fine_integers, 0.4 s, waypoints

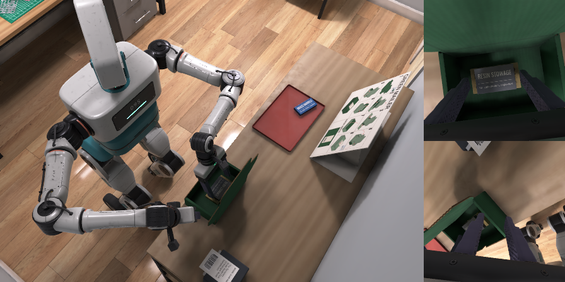R 530 -158 139, 7 42 -90, -73 -60 -34, 40. L 518 23 64, 31 2 -95, 5 -100 0, 98. Base. Camera 795 -418 1348, -28 39 -88, 79 62 2
53049,-15819,13924,-24761,11022,1494,4000,51785,2283,6426,-30940,-820,-4940,9793,0,0,0

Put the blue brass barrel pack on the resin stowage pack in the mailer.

53063,-15803,13911,-24904,10859,1436,4000,50190,9416,12817,-30572,-3092,-4837,9793,-67,2,-2
